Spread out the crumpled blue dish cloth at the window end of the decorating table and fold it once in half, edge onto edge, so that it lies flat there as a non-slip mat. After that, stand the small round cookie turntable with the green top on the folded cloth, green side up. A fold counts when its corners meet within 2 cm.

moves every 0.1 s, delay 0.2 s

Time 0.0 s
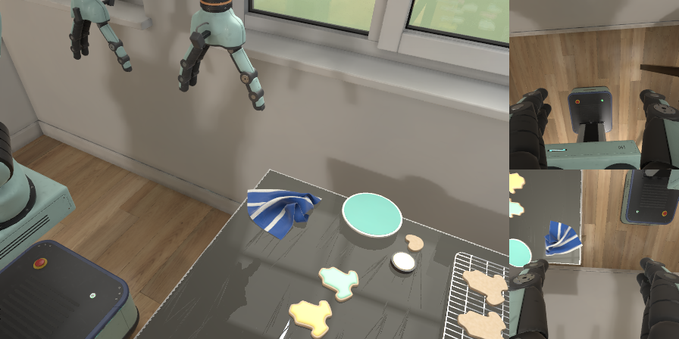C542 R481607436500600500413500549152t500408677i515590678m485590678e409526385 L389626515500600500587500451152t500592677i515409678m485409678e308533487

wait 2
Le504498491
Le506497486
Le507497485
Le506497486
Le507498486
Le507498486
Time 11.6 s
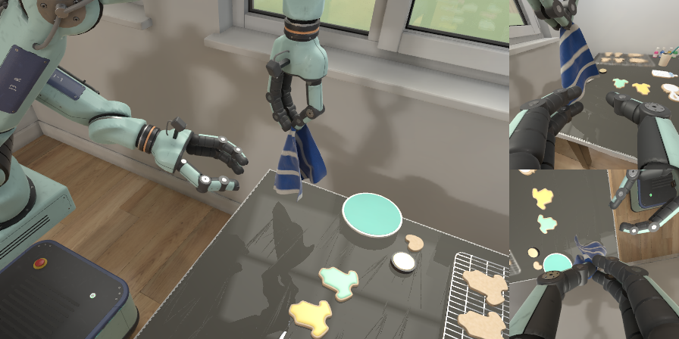C542 R519611414500600500428500570000t500491677i515506678m485507679e433542391 L487641406592534482481500402040t500532677i515469678m485469678e351566423

hold
hold
hold
hold
hold
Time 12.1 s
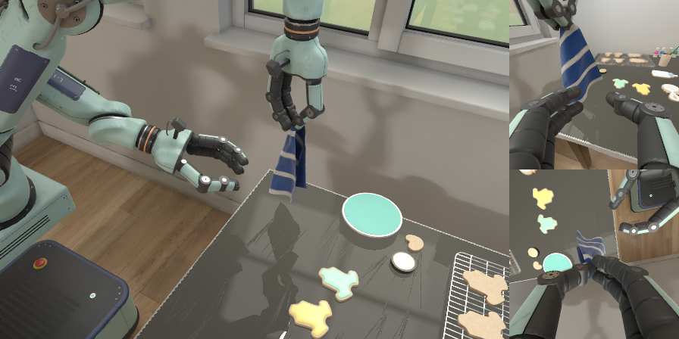C542 R519611414500600500428500570000t500491677i515506678m485507679e433542391 L487641406592534482481500402040t500532677i515469678m485469678e351566423

hold
hold
hold
hold
hold
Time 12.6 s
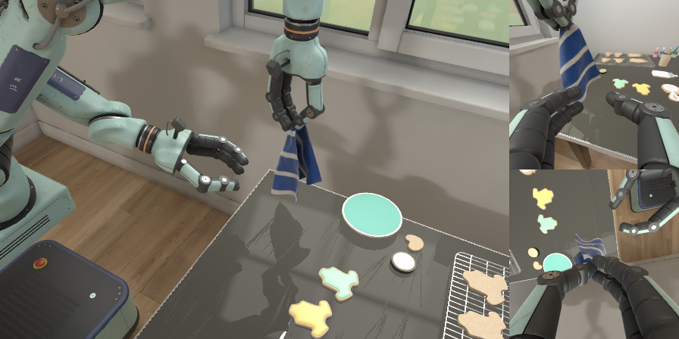C542 R519611414500600500428500570000t500491677i515506678m485507679e433542391 L487641406592534482481500402040t500532677i515469678m485469678e351566423

hold
hold
hold
hold
hold
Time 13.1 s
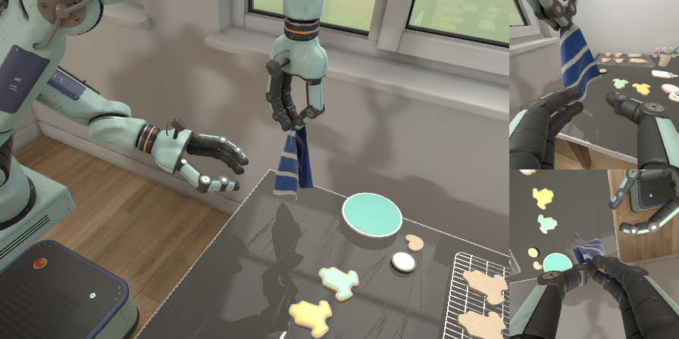C542 R519611414500600500428500570000t500491677i515506678m485507679e433542391 L487641406592534482481500402040t500532677i515469678m485469678e351566423

hold
hold
hold
hold
hold
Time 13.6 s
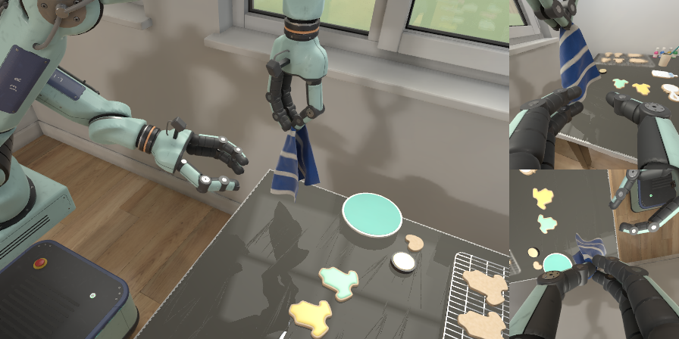C542 R519611414500600500428500570000t500491677i515506678m485507679e433542391 L487641406592534482481500402040t500532677i515469678m485469678e351566423

hold
hold
hold
hold
hold
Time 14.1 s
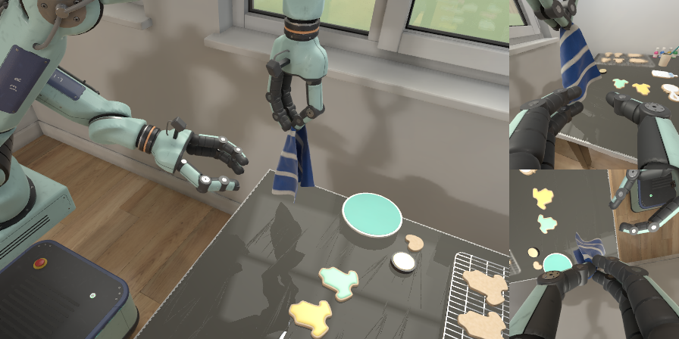C542 R519611414500600500428500570000t500491677i515506678m485507679e433542391 L487641406592534482481500402040t500532677i515469678m485469678e351566423

hold
hold
hold
hold
hold
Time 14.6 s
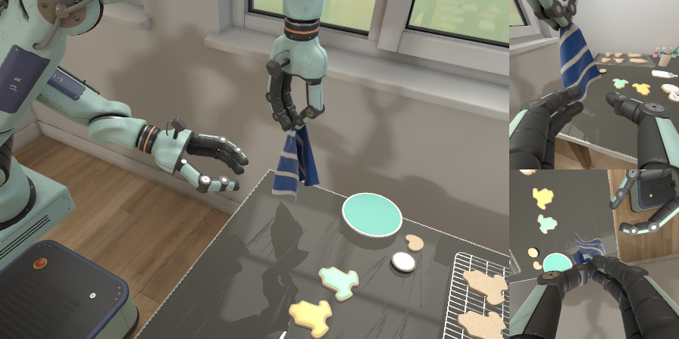C542 R519611414500600500428500570000t500491677i515506678m485507679e433542391 L487641406592534482481500402040t500532677i515469678m485469678e351566423

Le501499507
hold
Le502498512
R500499500500502500500
R501500500500505500500 L501500501
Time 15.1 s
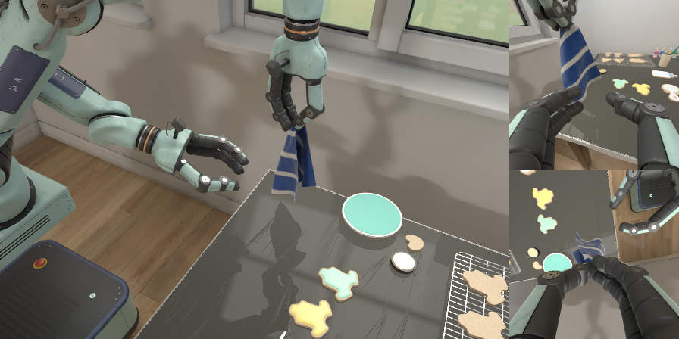C542 R519611414500600500428500570000t500491677i515506678m485507679e433542391 L487641406592534482481500402040t500532677i515469678m485469678e351565426

R502500500500510500500 L502500499
R502500499500515500500 L502500499
R503500499500521500500 L503500499500499500500
R503500500500524500500 L503500499
R504500500500526500500 L504500499500498500500
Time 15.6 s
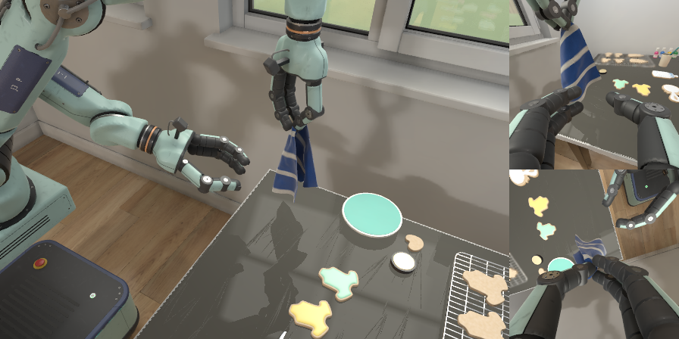C542 R520611413500600500446500584000t500491677i515506678m485507679e434543392 L488641406592534482481500402040t500532677i515469678m485469678e352566427

R504500500500526500500 L504499500
R504499499500526500500 L504499499
R504499499500526500500 L504500499500499500500
R504500499500526500500 L504500499500498500500
R504500499500527500500 L504500499
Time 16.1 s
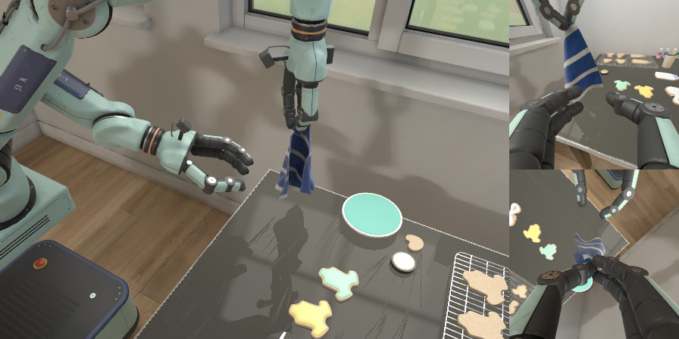C542 R522611413500600500495500600000t500492677i515506678m485507679e435544394 L491641405593534485484500401040t500532677i515469678m485469678e352568425

R505500499500527500500 L502501502500498500500
R504500500500526500500 L501502505500498500500
R504500499500526500500 L498503507500498500500
R504499499500526499500 L496504510500497500500
R504500500500524500500 L495505512
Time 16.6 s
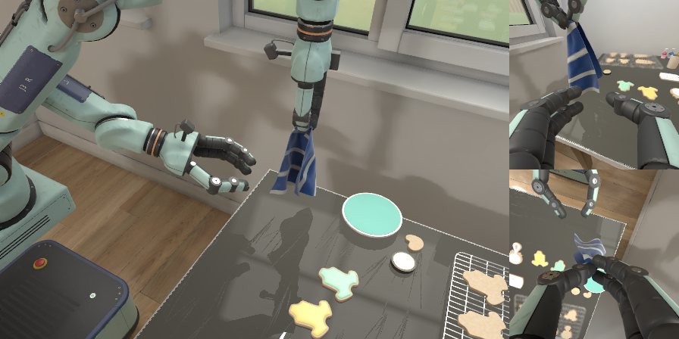C542 R525611412500600500538500592000t500492677i515506678m485507678e437546396 L492642407593535487487500401040t500532677i515469678m485469678e353570422

R503499500500521500500 L496505511500498499500
R503500500500516500500 L497504509500498500500
R501500500500511500500 L497502505
R500499499500506500500 L498500503500499500500
hold
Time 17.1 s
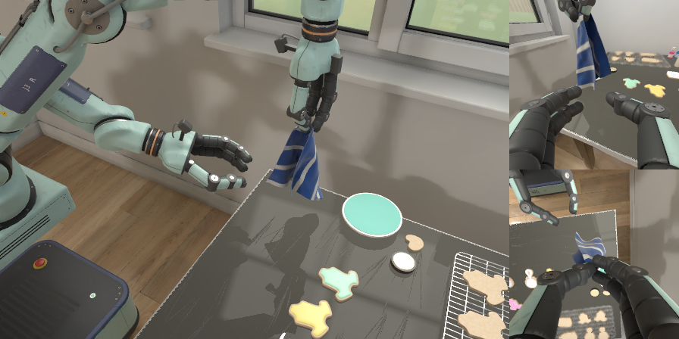C542 R526611412500600500567500574000t500492676i515506678m485507678e439548398 L490644411593534491490500401040t500532677i515469678m485469678e352569422

hold
hold
R500500500
hold
hold
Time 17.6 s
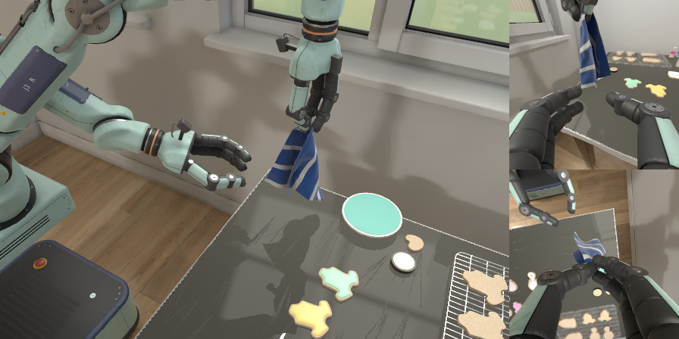C542 R526611412500600500568500573000t500492676i515506678m485507678e439548398 L490644412594534491491500400040t500532677i515469678m485469678e352569422

hold
hold
hold
hold
hold
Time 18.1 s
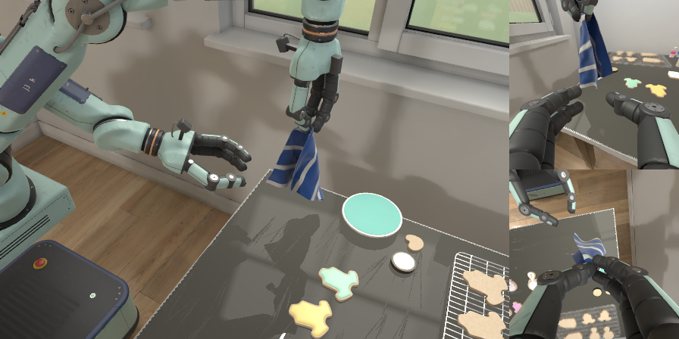C542 R526611412500600500568500573000t500492676i515506678m485507678e439548398 L490644412594534491491500400040t500532677i515469678m485469678e352569422

hold
hold
hold
hold
hold
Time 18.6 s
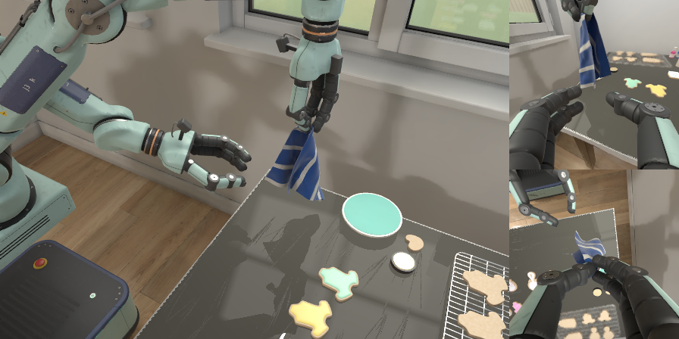C542 R526611412500600500568500573000t500492676i515506678m485506678e439548398 L490644412594534491491500400040t500532677i515469678m485469678e352569422

hold
hold
hold
hold
hold
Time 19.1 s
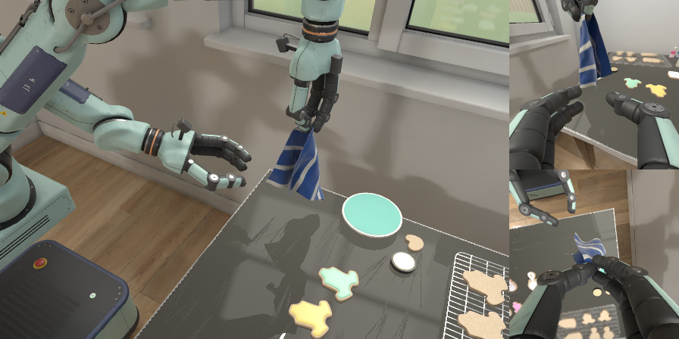C542 R526611412500600500568500573000t500492676i515506678m485506678e439548398 L490644412594534491491500400040t500532677i515469678m485469678e352569422

L505500499t500498500i500501500m500501500
L510500497t500495500i500505500m500505500
L518500496t500494500i500506500m500506500
L523501495t500496499i500503499m500503499
L524502495t500491497i500507498m500507498
L522504496t500499500i500501500m500501500e512524506
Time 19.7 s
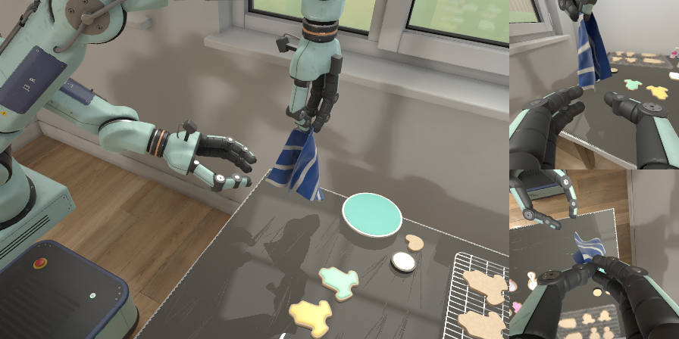C542 R526611412500600500568500573000t500492676i515506678m485506678e439548398 L495644411593534491491500400030t500527677i515474678m485474678e355575422

L519505497e511522508
L516505499
L511504498
L507502500t500501500
L503501501
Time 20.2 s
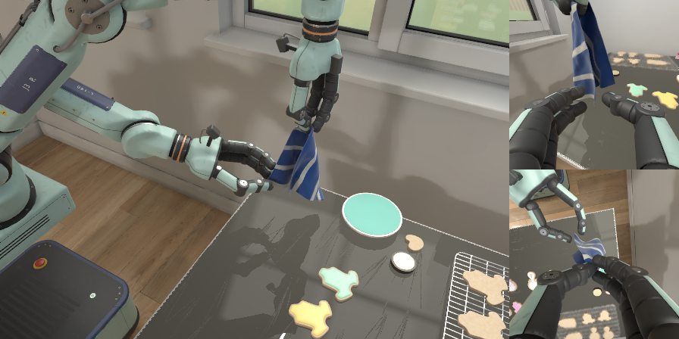C542 R526611412500600500568500573000t500492676i515506678m485506678e439548398 L506647409593535491491500400027t500525677i515476678m485476678e361586424

hold
hold
hold
hold
hold
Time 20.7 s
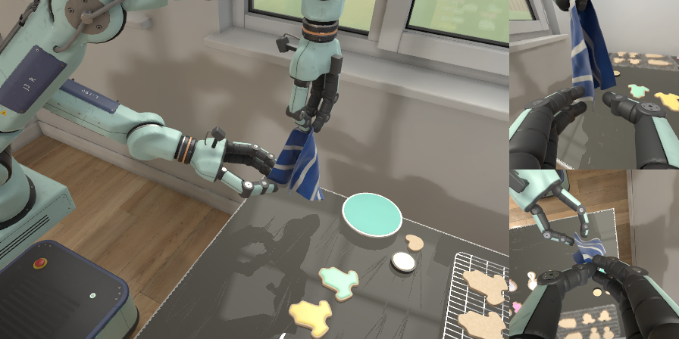C542 R526611412500600500568500573000t500492676i515506678m485506678e439548398 L507647409594534491491500400027t500526677i515476678m485476678e361588424

hold
hold
Lt500498500i500502500m500502500
Lt500495500i500505500m500505500
Lt500495500
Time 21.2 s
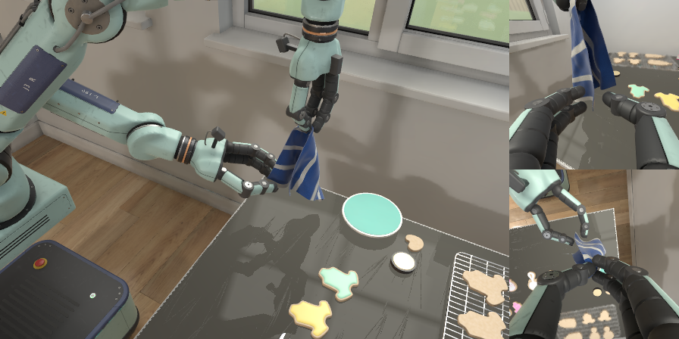C542 R526611412500600500568500573000t500492676i515506678m485506678e439548398 L507647409594534491491500400027t500526677i515476678m485476678e361588424

Lt500495500i500505500m500505500
Lt500495500i500505500m500505500
Lt500495500i500505500m500505500
Lt500495500i500505500m500505500
Lt500495500i500505500m500505500
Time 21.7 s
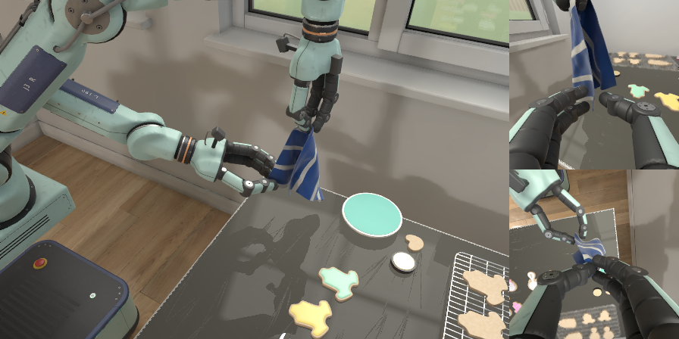C542 R526611412500600500568500573000t500492676i515506678m485506678e439548398 L507647409594534491491500400011t500517677i515484678m485484678e361588424

Lt500495500i500505500m500505500
Lt500495500i500505500m500505500
Lt500495500i500505500m500505500
Lt500495498i500505498m500505498
Lt500487493i500511495m500511495
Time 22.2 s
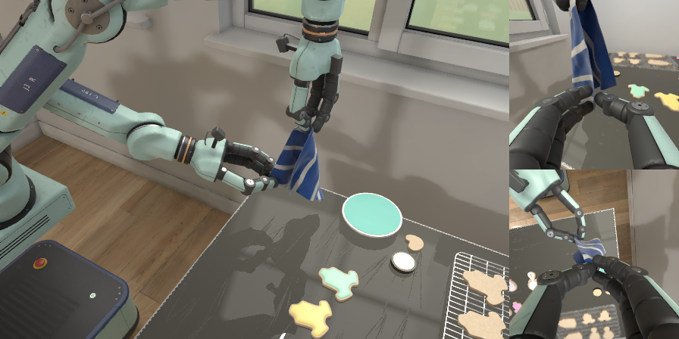C542 R526611412500600500568500573000t500492676i515506678m485506678e439548398 L507647409594534491491500400000t500510677i515490678m485490678e361588424

Lt500479489i500516492m500517492
Lt500479489i500516492
Li500516493
L500500500
hold
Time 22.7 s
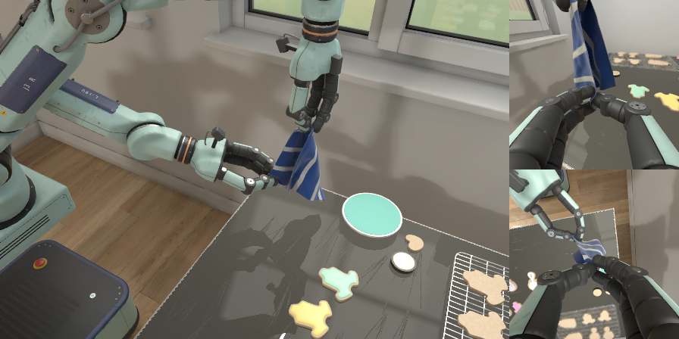C542 R526611412500600500568500573000t500492676i515506678m485506678e439548398 L507647409594534491491500400000t500507675i515493677m485493677e361588424

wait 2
R501500501500498499500 L499499503
R504502503500494499500 L499497507
R507504506499489499500 L499494514501501500500
R510506508499485498500 L499492520502502500500
R513508510499481497500 L498489526503503500500
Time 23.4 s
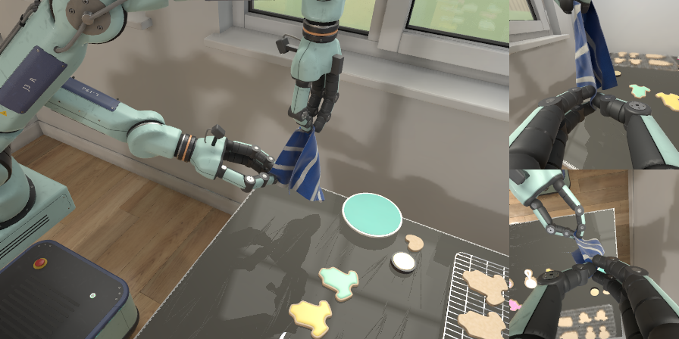C542 R528612413501600500562500579000t500492676i515506678m485506678e440549398 L507646412593534491490501400000t500507675i515494677m485493677e361586427

R515508511499478496500 L498486529503504500500
R516509512499477497500 L499483531504505500500
R515509512499477497500 L500482532505505500500
R515509512499477496500 L502480531507507500500
R515508511499477496500 L504479529508508501500
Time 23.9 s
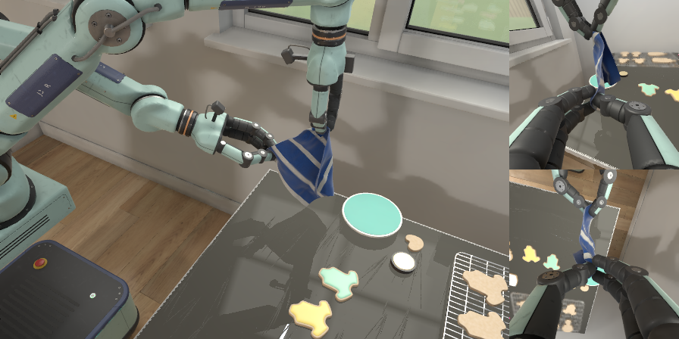C542 R536617419506600499527499596000t500492676i515506678m485507678e445555401 L506639427593535487484508402000t500507675i515494677m485493677e361579445

R515508511499478497500 L507479528508509500500
R514508509499480497500 L509480525508509500500
R513507508500482497500 L510481522509509500500
R512506508500483497500 L510481519509509500500
R510505507500486497500 L509485517507507500500
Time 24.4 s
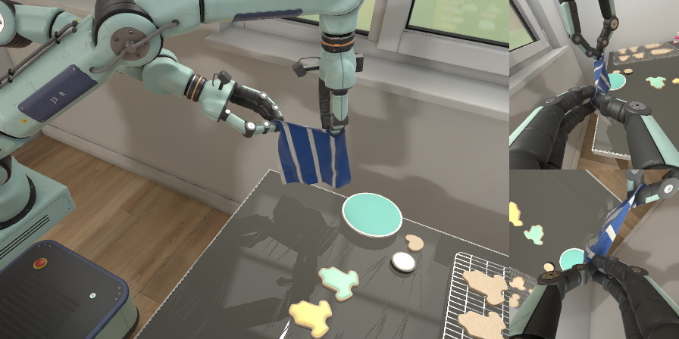C542 R543621424511599501489500599000t500492676i515506678m485507678e449561404 L510628440590538479469523408000t500507675i515494677m485493677e361585467

R507504505500490498500 L507490513504505500500
R504501502499494499500 L503494506502503499500
hold
L499499500500501500500
hold
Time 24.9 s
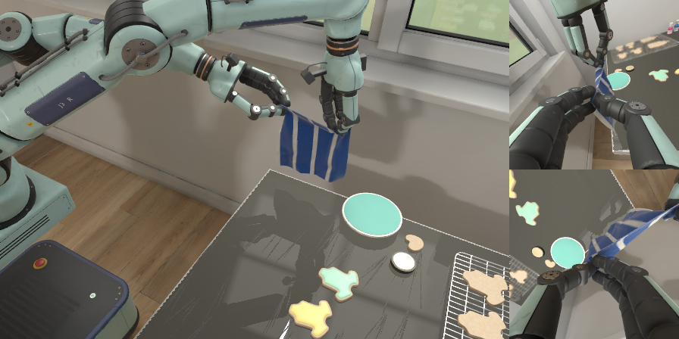C542 R547623427513599503473501596000t500492676i515506678m485507678e451565405 L514624445588540475462530412000t500507675i515494677m485493677e363594470

hold
hold
hold
hold
hold
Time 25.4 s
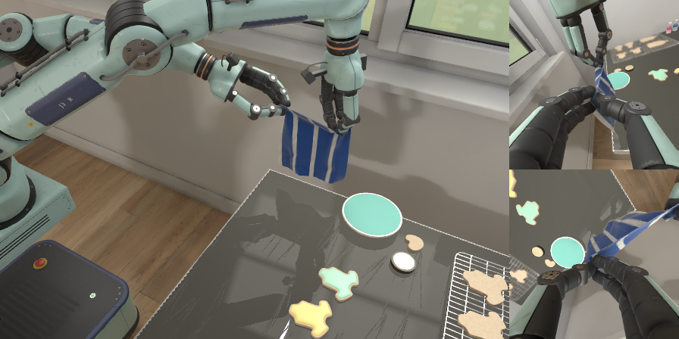C542 R547623427513599503473501596000t500492676i515506678m485507678e451565405 L513624445588540475461530413000t500507675i515494677m485493677e364594470

hold
hold
hold
hold
hold
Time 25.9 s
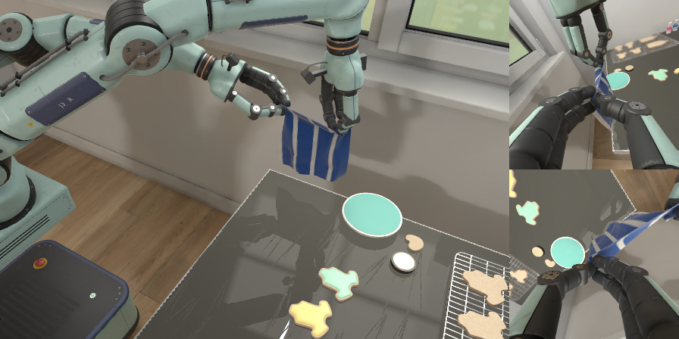C542 R547623427513599503473501596000t500492676i515506678m485507678e451565405 L513624445588540475461530413000t500507675i515494677m485493677e364594470

hold
hold
hold
hold
hold
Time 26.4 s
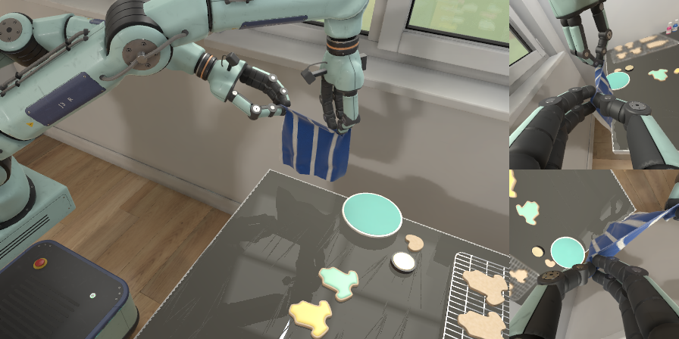C542 R547623427513599503473501596000t500492676i515506678m485507678e451565405 L513624445588540475461530413000t500507675i515494677m485493677e364594470

R499503496500500501500 L498503498500500501500
R497508494499500502500 L496507495500500502500
R494514489499500504500 L494512490499500505500
R492519486498501506500 L492517486499500507500
R489525481498501506500 L490523480499500509500
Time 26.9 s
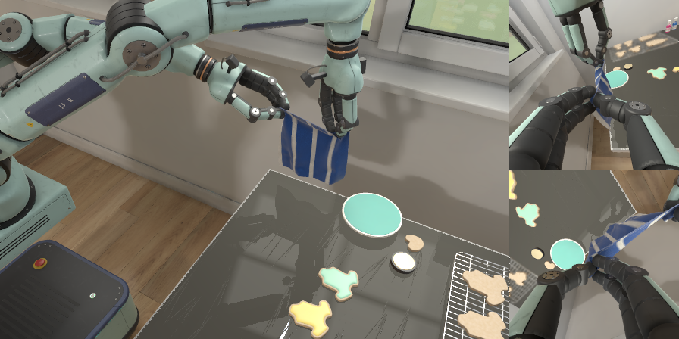C542 R545627425509600502473500596000t500492676i515506678m485507678e452565404 L512628443586544475460527412000t500507675i515494677m485493677e364594469

R488529479498500506500 L488527478500500510500
R486528477499500504500 L487527477500500510500
R487528477 L487527476500500510500
R487527477500500501500 L487528476500499510500
R487527478 L487527476501499509500
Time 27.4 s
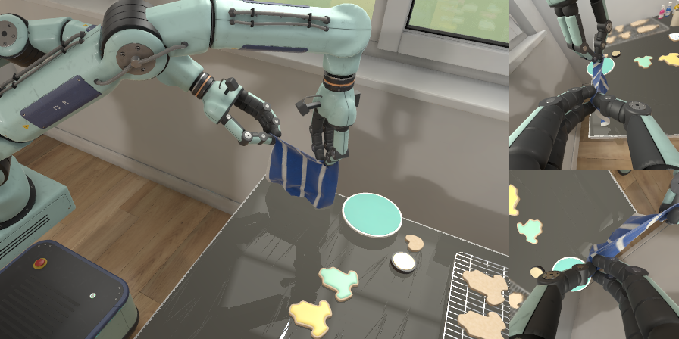C542 R539641415502600500473501596000t500492676i515506678m485507679e450562398 L506641433578557475456520412000t500507675i515494677m485493677e364593463

R487527477 L487527477501500509500
R486526476 L487526476501500509500
R486526475 L486525475501500508500
R486525475 L486523475501500508500
R485522475 L486521475501500508500
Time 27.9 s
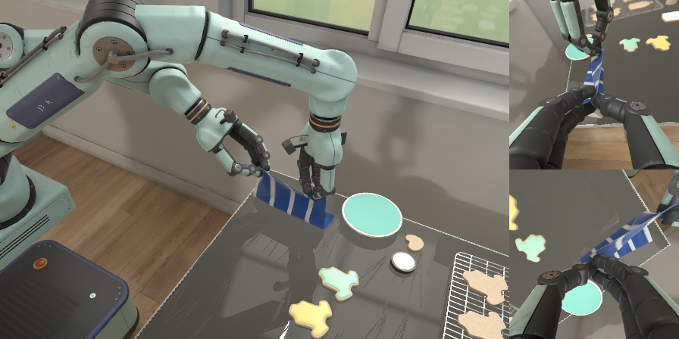C542 R531656401501600500473500596000t500492676i515506678m485507679e447558390 L499656419567570476454514412000t500507675i515494677m485493677e366594454

R485519474 L486519474501500507500
R485515473 L485515473501500506500
R485512474 L486512474501500506500
R487510477 L487510477501499506500
R489510481e497499488 L488509479501500505500
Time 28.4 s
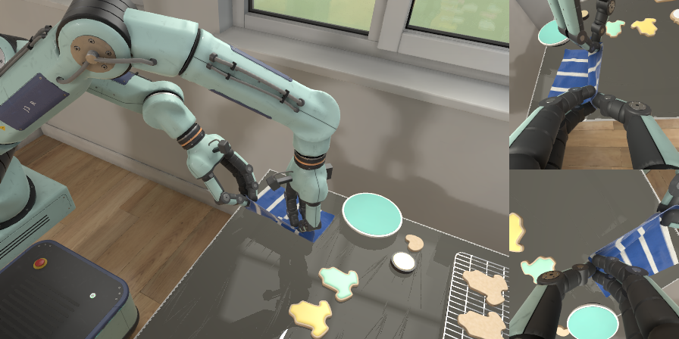C542 R523665387501600500473500596000t500492676i515506678m485507679e444554383 L491665405558578478453510412000t500507675i515494677m485493677e366595445

R491512484500500501500 L491508485501500503500
R493512488 L494509489501500503500
R495511492 L496508492501500502500
R497509494 L496508493501500501500
R497507496 L497505496
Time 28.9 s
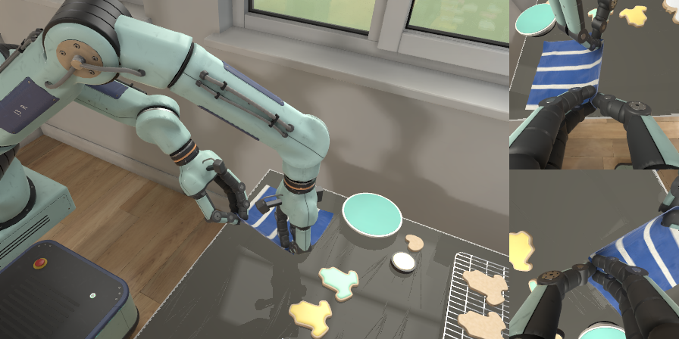C542 R520671380501600500473500596000t500492676i515506678m485507679e443555378 L487670399554581479453509412000t500507675i515494677m485493677e366597439

R498505498 L498503498501499501500
hold
L500501499500500500500
L500500500
hold
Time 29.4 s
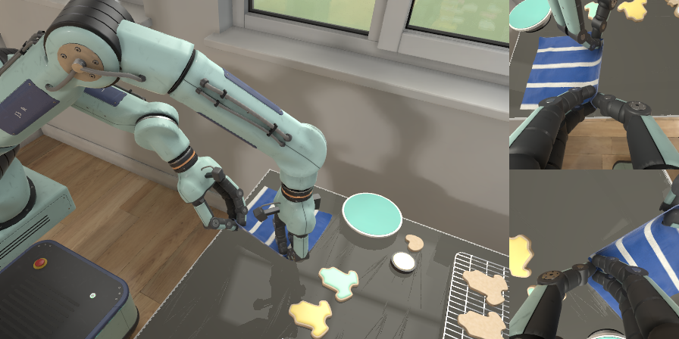C542 R519673380501600500473500596000t500492676i515506678m485507679e444555378 L487671398554582481453510412000t500507675i515494677m485493677e366598437

hold
Rm500482491 Lt500481490i500515493m500515493
R500500499t500512493i500492495m500491495 L499499499t500490494i500506496m500507496
R500500497t500493498i500509499m500508498 L498499498t500508499i500491499m500491499
R501499497t500480500i500518500m500518500 L498499497t500521501i500481500m500480501
R501499497t500478502i500522501m500521501 L498500497t500523502i500478501m500479501
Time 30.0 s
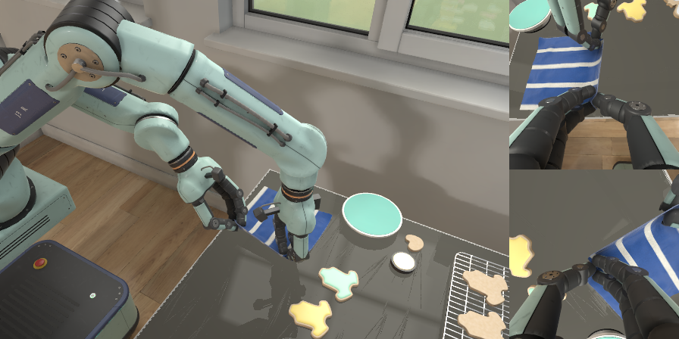C542 R519673379501600500473500596000t500489675i515509677m485510677e444555378 L486671397554582480453510412000t500510674i515490676m485489676e366597437

R501500497t500485501 L498500497i500485502m500486502
R500500497t500495500i500508500m500507500 Lt500505501i500494501
R500500497t500499500i500502500m500502500 L498500497t500501500
R501499497 L498500497
R501500497 L498500497
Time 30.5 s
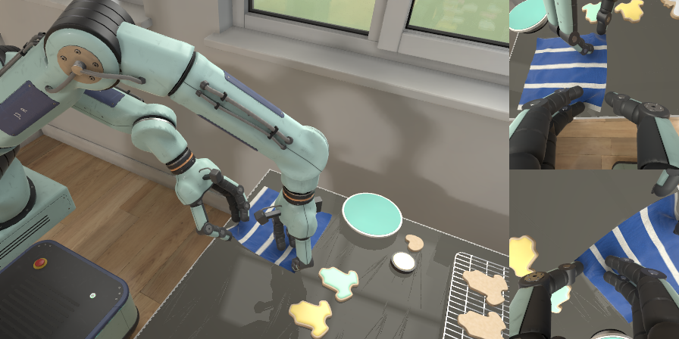C542 R519673377500600500473500596035t500470676i515528678m485528678e444556377 L486671396554582480453510412035t500530677i515472678m485472678e366596437

R501501498 L499501497
R501501498 L499501497
R501501497 L499501497
R501501496 L499501497
L499501497
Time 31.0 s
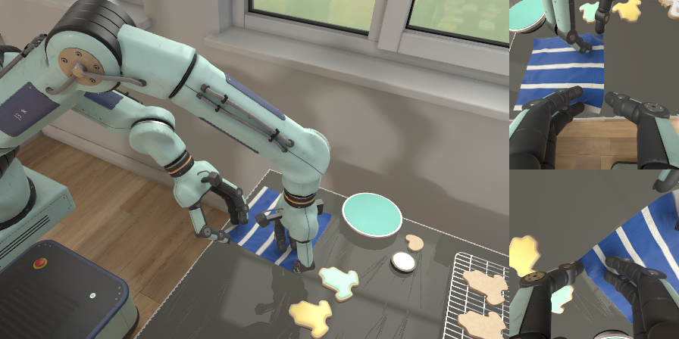C542 R520674376500600500473500596035t500470677i515528678m485528678e444557376 L485672394554582480453510412035t500530676i515472678m485472678e365596436

R500501498
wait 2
Rm500499500
Rt500498500i500502500m500501500 Li500499500
Rm500502500 L499500499
Ri500503500 L498500497
Rm500502500 L496499494
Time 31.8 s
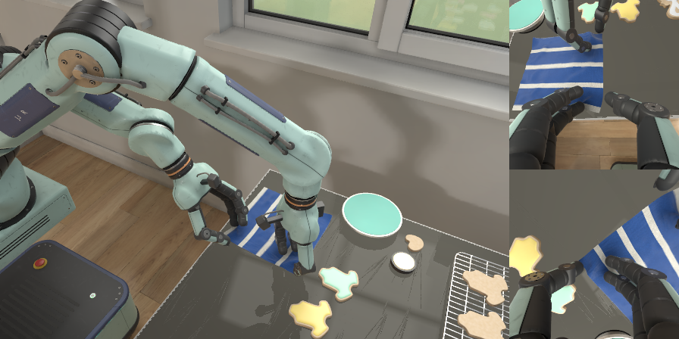C542 R520674375501600501473500596037t500469677i515529678m485529678e445557376 L485672393554582480453510412035t500530676i515472678m485472678e365596435

L494499491
L493498488
R500499500i500501501 L492497487
R500495500 L492494488
R500490501499501500500 L494489491
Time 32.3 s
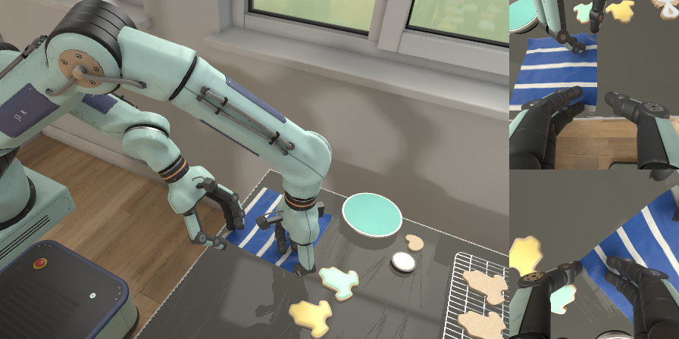C542 R520674375501600500473500596039t500468677i515530678m485530678e445557376 L482672389554582480453510412036t500530676i515471678m485472678e364592433

R499484504499504500500i500499500 L497484497
R498481508500507500500m500499500 L501481504500500499500
R496481514500513500500 L507482512501499498500
R495483520500519500500 L513483520501499497500
R494488526501523500500 L517489526501498496500
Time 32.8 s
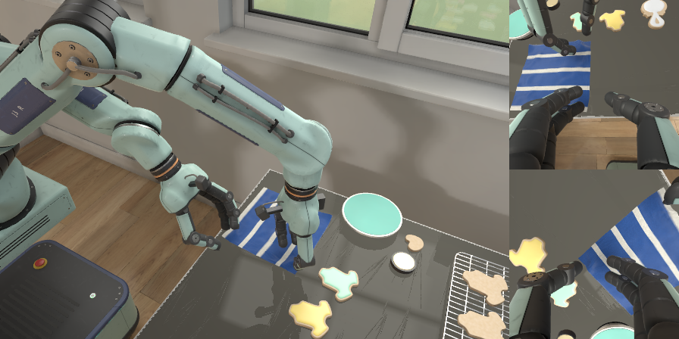C542 R519666378501600500484500599039t500468677i515531679m485530678e442553378 L482664388555581481454511412036t500530676i515471678m485472678e363587433

R493493529501527500500 L519494531501498496500
R493496530500528501500 L520498532501498495500
R493498530500528501500 L520499531501498495500
R493500527501526500500 L518501528501498496500
R494501522501522500500 L515502523501498496500
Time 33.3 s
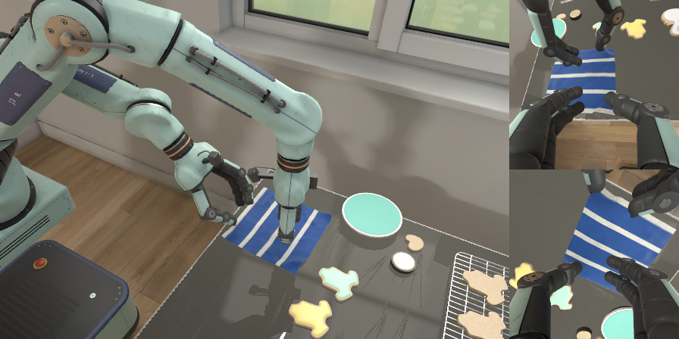C542 R516662393500600500531500595039t500468677i515531679m485530678e439548386 L492660404562577484458516411036t500530676i515471678m485472678e365591439

R496500516500516500500 L511501517
R498500512500510500500 L507501512501499498500
hold
R499500501 L501500501500500499500
L500500500
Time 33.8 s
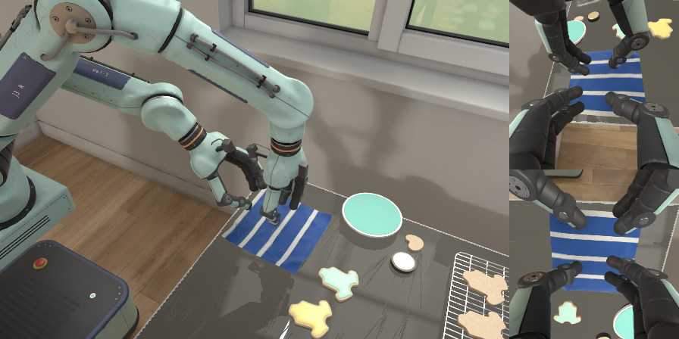C542 R514663401501600501554499584039t500468677i515531679m485530678e438547389 L497661412565575487460518410036t500530676i515471678m485472678e366596441

hold
hold
R500503500 L500501500
R500507500 L500503500
R500512501 L501505499500500499500
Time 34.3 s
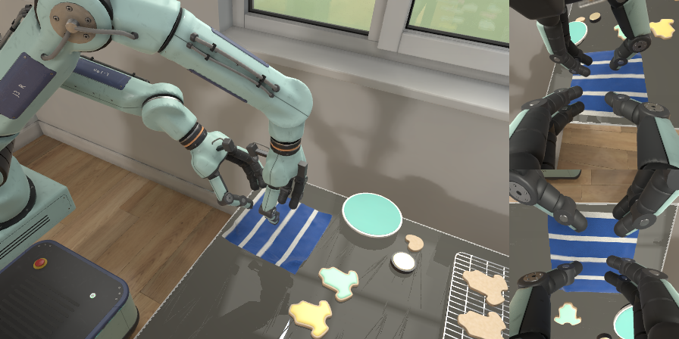C542 R514663401501600501554499584039t500468677i515531679m485530678e438547389 L497661412565574486460518410036t500530676i515471678m485472678e366596441

R499515501 L501507499
R499516501 L500507500500499499500
R499515501500501500500 L500507500
R500513501 L501505499500500499500
R500510500 L501505500
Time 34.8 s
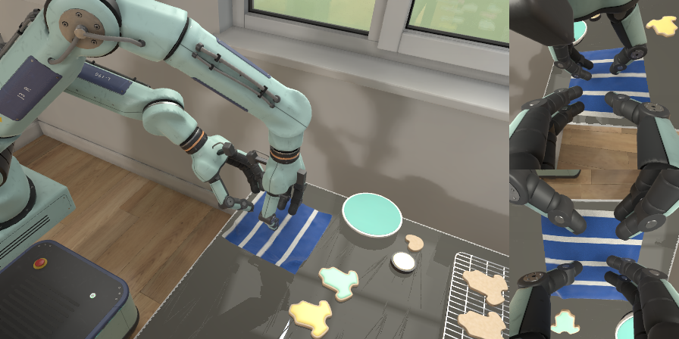C542 R514670401500600501554499584039t500468677i515531679m485530678e441551390 L497664412567573487461519410036t500530676i515471678m485472678e366597441

R500505500
hold
hold
hold
hold
